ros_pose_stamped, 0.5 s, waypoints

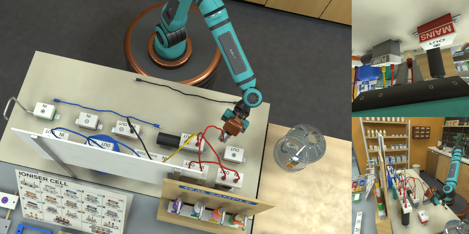R 573 478 887, 80 -15 -59, 12 99 -9, 12. Base. Camera 1116 418 2494, -32 -10 -94, -43 90 5
pose: {position: {x: 0.5726, y: 0.4783, z: 0.8869}, orientation: {x: 0.033, y: 0.890, z: -0.065, w: 0.450}}
gripper: {position: 0.0124}
base: {forward: 0.0000, left: 0.0000, turn_left: 0.000}

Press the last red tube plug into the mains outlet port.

pose: {position: {x: 0.5957, y: 0.5526, z: 0.8892}, orientation: {x: -0.019, y: 0.869, z: 0.013, w: 0.494}}
gripper: {position: 0.0000}
base: {forward: -0.0002, left: 0.0000, turn_left: 0.000}
